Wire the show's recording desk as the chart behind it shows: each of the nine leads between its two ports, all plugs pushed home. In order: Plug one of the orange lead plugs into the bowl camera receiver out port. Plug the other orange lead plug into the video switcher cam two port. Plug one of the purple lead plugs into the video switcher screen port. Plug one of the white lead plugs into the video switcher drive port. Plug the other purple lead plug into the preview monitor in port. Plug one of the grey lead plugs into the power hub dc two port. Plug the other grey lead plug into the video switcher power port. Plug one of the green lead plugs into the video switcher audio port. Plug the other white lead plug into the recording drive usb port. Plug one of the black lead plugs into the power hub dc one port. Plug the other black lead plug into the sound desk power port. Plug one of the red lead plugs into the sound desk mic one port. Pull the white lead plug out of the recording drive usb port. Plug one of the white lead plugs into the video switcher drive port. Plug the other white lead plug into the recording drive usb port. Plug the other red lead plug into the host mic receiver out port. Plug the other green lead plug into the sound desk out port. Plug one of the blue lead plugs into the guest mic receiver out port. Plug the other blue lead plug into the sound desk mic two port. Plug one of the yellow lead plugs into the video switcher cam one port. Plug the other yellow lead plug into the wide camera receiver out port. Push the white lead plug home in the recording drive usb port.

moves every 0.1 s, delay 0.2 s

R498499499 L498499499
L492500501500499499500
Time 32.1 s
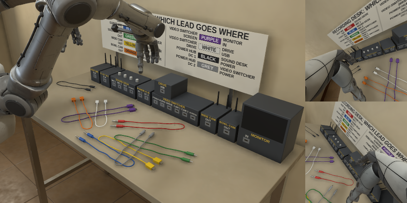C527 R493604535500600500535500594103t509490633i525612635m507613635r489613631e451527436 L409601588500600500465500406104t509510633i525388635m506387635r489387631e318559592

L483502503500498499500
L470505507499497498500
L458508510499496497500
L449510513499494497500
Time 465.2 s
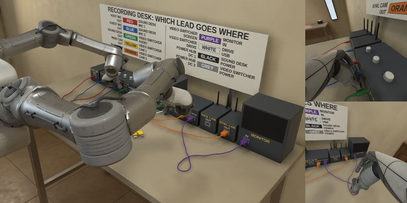C527 R521629482495591542599500512010t517532622i518569624m507547580r489543571e475579373 L451677642534590528575491435005t517464622i519435623m507451568r489454560e377592605

Lm500502508
L498499499m500502508r500501506
Li500499500m500501506r500501506
Lr500501506
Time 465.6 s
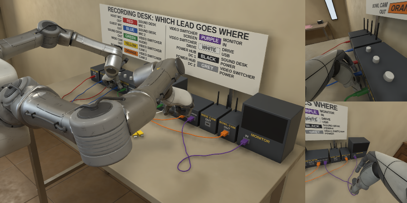C527 R521629482495591542599500512010t517532622i518569624m507547580r489543571e475579373 L451677642534590528575491435006t517466622i518433623m507453574r489456564e377592605

L498498499m500500502
L496491498m500499502
L494483495
L487475489
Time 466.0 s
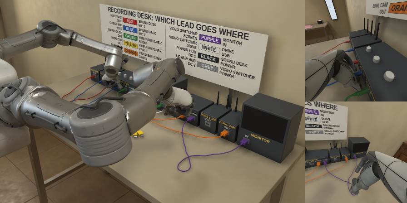C527 R521629482495591542599500512010t517532622i518569624m507547580r489543571e475579373 L451677641534590528575491435007t517466622i518432623m507454578r489457571e376591606

L479472484500501500500m500500501
L467472485500504500500
L458474488500507501500
L451476491500509501500e453470511
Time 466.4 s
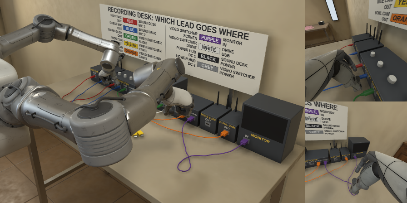C527 R521629482494591542599500512010t517532622i518569624m507547580r489543571e475579373 L445667636535589528574491434007t517466622i518432623m507453580r489457571e367581609

L448476493500510501500
L447477494500510502500
L447477495500511502500
L447477496500513502500
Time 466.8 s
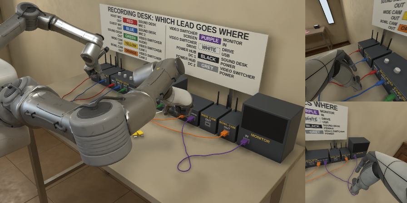C527 R521629482494591542599500512010t517532622i518569624m507547580r489543571e475578373 L425657632538589524565492424007t517466622i518432623m507453580r489457571e346569613

L447477497501514501500
L446478499501515501500
L447478500501516501500
L447478501501517502500
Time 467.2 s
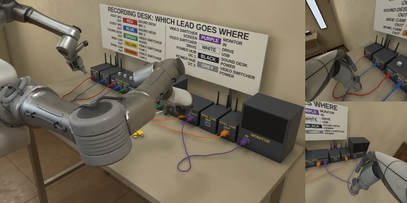C527 R521629482494591542599500512010t517532622i518569624m507547580r489543571e475578373 L404647631541590518549495413007t517466622i518432623m507453580r489457571e317563611

L447478503501518501500
L448479503501519501500
L450480503502519501500
L455481502502517500500
